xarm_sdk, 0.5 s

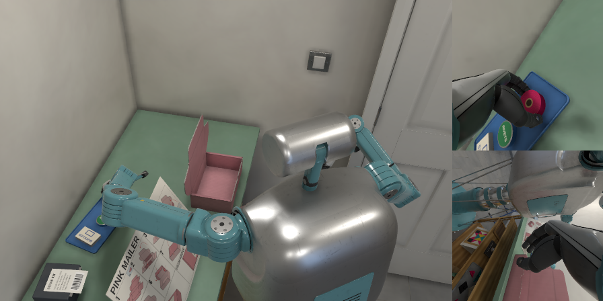R 361 -243 972, 32 55 -77, -72 67 18, 22, tips 15 28 124, 21 66 125, 4 65 125. L 608 432 840, -5 -3 -100, -86 -51 6, 52, tips 15 -11 124, 21 -78 125, 4 -79 125. Base. Camera -505 495 2085, 66 -30 -68, -40 -91 1
right.set_servo_cartesian([361.0, -243.1, 971.9, 166.9, 37.6, -141.2])
right.set_gripper_position(199)
right.move_thumb(15.1, 28.0, 124.2)
right.move_index(20.6, 65.8, 125.2)
right.move_middle(4.0, 65.3, 125.2)
left.set_servo_cartesian([608.0, 432.3, 840.3, 176.6, 0.0, -59.1])
left.set_gripper_position(461)
left.move_thumb(15.2, -11.5, 124.4)
left.move_index(21.3, -78.5, 125.2)
left.move_middle(4.0, -78.7, 125.0)
base.move(0.0, 0.0, 0.0)

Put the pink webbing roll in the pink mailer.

right.set_servo_cartesian([361.1, -243.0, 971.9, 166.9, 37.6, -141.2])
right.set_gripper_position(201)
right.move_thumb(15.4, 27.7, 124.3)
right.move_index(20.6, 66.2, 125.6)
right.move_middle(4.0, 65.2, 125.2)
left.set_servo_cartesian([595.6, 423.9, 931.7, 177.1, 0.2, -59.1])
left.set_gripper_position(323)
left.move_thumb(16.2, -27.5, 122.4)
left.move_index(20.3, -66.5, 123.2)
left.move_middle(4.0, -71.6, 124.0)
base.move(0.0, -0.1, 0.0)
